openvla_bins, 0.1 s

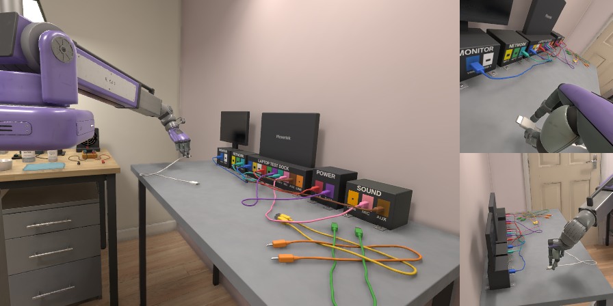R -211 10 1164, 8 96 28, 69 15 -71, 0, tips 16 34 122, 18 59 122, 7 32 70, -8 29 64, -17 31 57. Base. Camera 248, 5 -99 -14

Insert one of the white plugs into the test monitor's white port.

148 129 130 127 137 129 0 128 128 128 128 128 128 128 128 128 128 128 128 128 128 128 128 128 128
